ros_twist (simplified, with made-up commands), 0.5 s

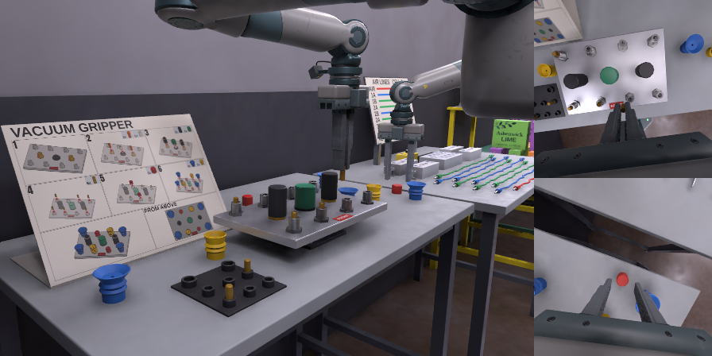R 490 -473 54, 0 0 -100, -98 -21 0, 52. L 393 4 170, 0 1 -100, 0 -100 -1, 10. Base. Camera -118 797 340, 66 -72 -21, -74 -68 0

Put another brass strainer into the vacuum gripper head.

right_twist: {linear: {x: 0.000, y: -0.001, z: 0.000}, angular: {x: 0.00, y: 0.00, z: 0.00}}
right_gripper: {position: 0.052}
left_twist: {linear: {x: 0.000, y: -0.168, z: -0.037}, angular: {x: 0.00, y: 0.00, z: 0.00}}
left_gripper: {position: 0.000}
cmd_vel: {linear: {x: 0.000, y: 0.000}, angular: {z: 0.000}}
